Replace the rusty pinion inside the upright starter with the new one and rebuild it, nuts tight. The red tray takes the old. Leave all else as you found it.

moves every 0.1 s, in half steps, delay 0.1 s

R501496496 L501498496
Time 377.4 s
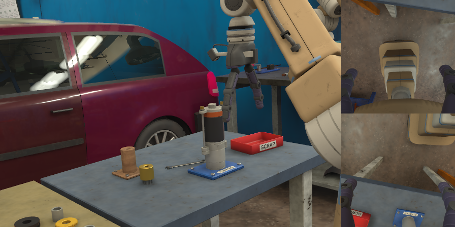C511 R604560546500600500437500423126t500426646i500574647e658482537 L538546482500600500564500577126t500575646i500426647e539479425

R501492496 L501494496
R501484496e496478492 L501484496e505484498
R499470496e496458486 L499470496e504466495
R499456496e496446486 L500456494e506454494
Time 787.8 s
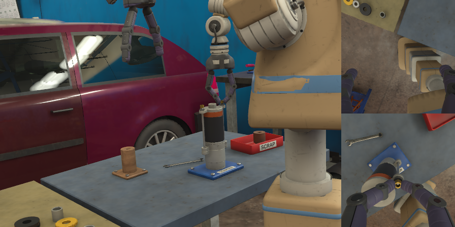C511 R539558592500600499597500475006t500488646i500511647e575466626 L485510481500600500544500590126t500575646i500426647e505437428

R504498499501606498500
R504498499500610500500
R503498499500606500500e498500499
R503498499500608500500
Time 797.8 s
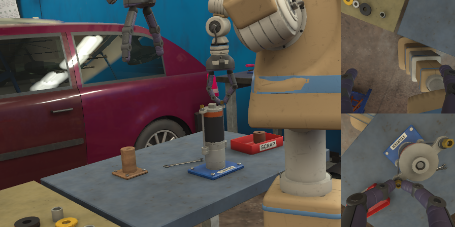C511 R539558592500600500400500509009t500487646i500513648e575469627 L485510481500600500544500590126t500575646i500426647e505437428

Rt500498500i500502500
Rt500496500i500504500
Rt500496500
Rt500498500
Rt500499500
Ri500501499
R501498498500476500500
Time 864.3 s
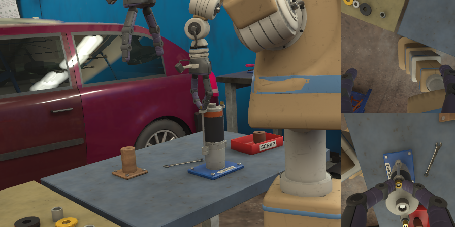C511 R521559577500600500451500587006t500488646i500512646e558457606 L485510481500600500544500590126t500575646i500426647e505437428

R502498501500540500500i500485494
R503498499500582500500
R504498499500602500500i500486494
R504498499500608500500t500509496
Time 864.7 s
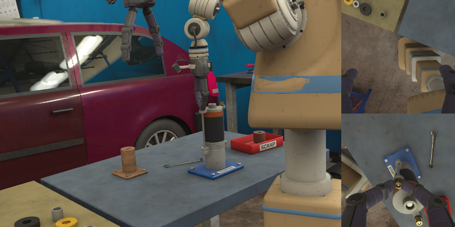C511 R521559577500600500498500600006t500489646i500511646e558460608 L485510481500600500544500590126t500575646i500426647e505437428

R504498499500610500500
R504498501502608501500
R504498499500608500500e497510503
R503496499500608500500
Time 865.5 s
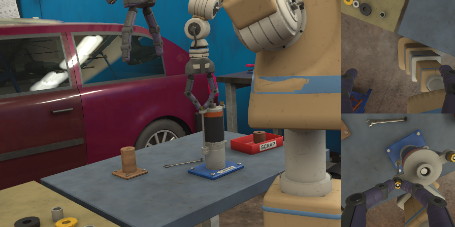C511 R521559577500600500600500497006t500488646i500510646e557465612 L485510481500600500544500590126t500575646i500426647e505437428

R503498499500608500500
R503498499500610500500
R503496499500608500500
R503496499500608500500e497508503
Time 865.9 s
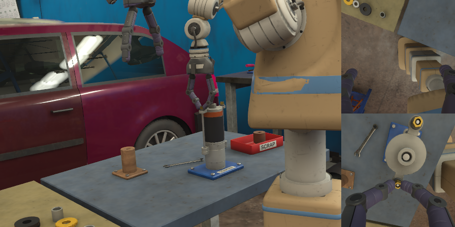C511 R521559577500600500560500420006t500488646i500511646e556468613 L485510481500600500544500590126t500575646i500426647e505437428

R503498499500610500500
R503498499500610500500
R503496499500610500500e498502499
R503496499500608500500e500490494
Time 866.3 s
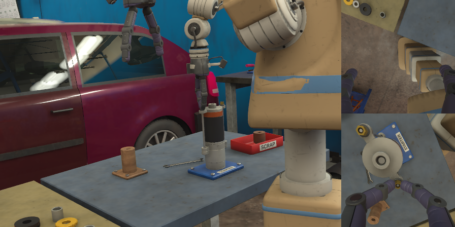C511 R521559577500600500493500400006t500488646i500511646e556469613 L485510481500600500544500590126t500575646i500426647e505437428

R503496499500608500500
R503498499500608500500
R503498499500608500500e500500500
R502496501499608502500e503490497
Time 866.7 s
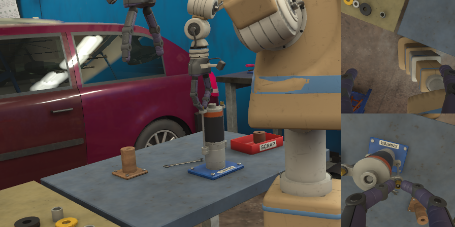C511 R521559577500600500424500435007t500488646i500511646e556469613 L485510481500600500544500590126t500575646i500426647e505437428

R502496501499608502500t500507497i500491496
R502498501500604500500t500506498i500492497e499506504
R502498501500568500500t500507497i500491496
R503498499500528500500t500508497i500490496
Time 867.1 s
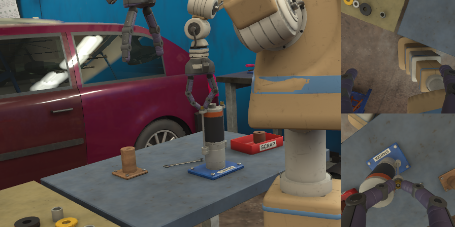C511 R521559577500600500400500499006t500488646i500511646e556469613 L485510481500600500544500590126t500575646i500426647e505437428

hold
Rt500509496i500488495
Rt500510496i500487495
hold
hold
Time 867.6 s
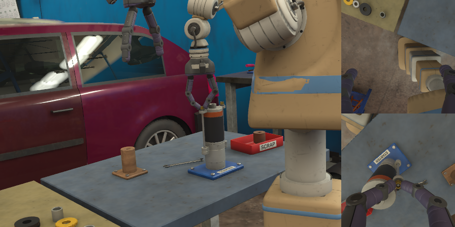C511 R521559577500600500400500501006t500489646i500511646e556469613 L485510481500600500544500590126t500575646i500426647e505437428

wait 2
Rt500505498i500492497
Rt500501500i500499500
Rt500498500i500502500
Rt500496500i500504500
hold
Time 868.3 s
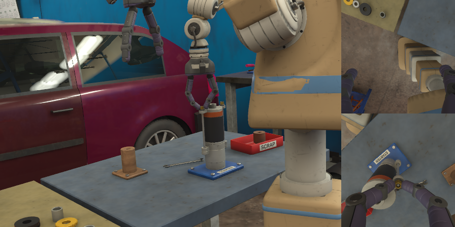C511 R521559577500600500400500501010t500486646i500513647e556469613 L485510481500600500544500590126t500575646i500426647e505437428

hold
hold
hold
R503498499500482500500t500499500
R503498499500446500500
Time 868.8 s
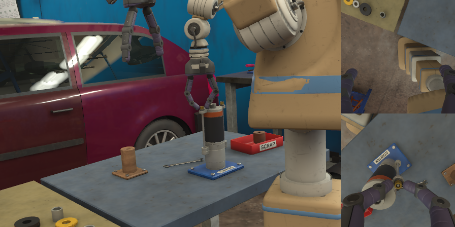C511 R521559577500600500400500496015t500484646i500515647e556469613 L485510481500600500544500590126t500575646i500426647e505437428

R502496501500418500500
R502496501500408500500e502488494
R503498499500406500500
R504500499500406500500
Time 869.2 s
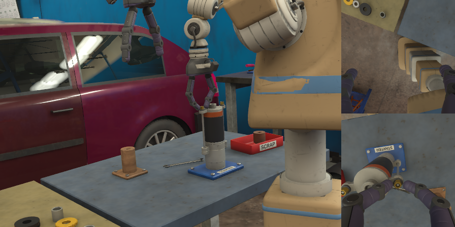C511 R521559577500600500423500437015t500483646i500516647e556467612 L485510481500600500544500590126t500575646i500426647e505437428

R504500499500424500500
R503498499500460500500
hold
hold
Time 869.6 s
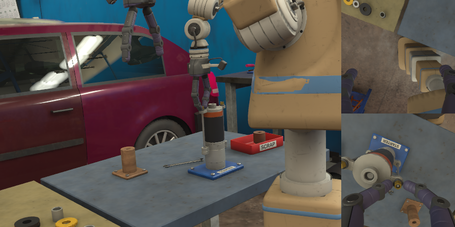C511 R521559577500600500450500414015t500483646i500516647e556467612 L485510481500600500544500590126t500575646i500426647e505437428

Rt500505500i500495500
hold
R502496501t500505500i500495500
Rt500499500i500495500
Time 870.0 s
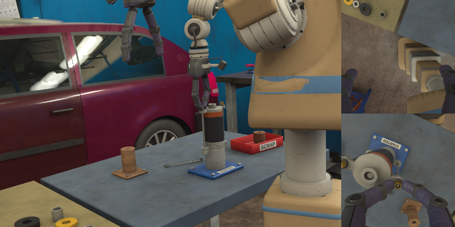C511 R521559577500600500449500414009t500486646i500512648e556467612 L485510481500600500544500590126t500575646i500426647e505437428

Rt500503499i500495498
Rt500507497i500490495
R503498499500504500500t500511495i500485492
R503498499500532500500i500486493
R502496501499566502500t500510496i500486494e499502502
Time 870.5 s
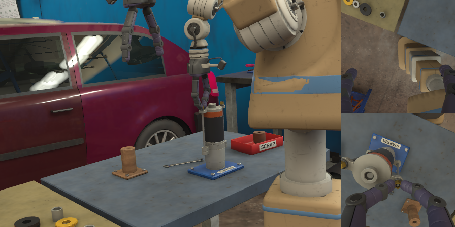C511 R521559577500600500441500419006t500488646i500510646e556467612 L485510481500600500544500590126t500575646i500426647e505437428

R502496501499584502500
R503496499500588500500
R503496499500590500500
R502496501500586500500
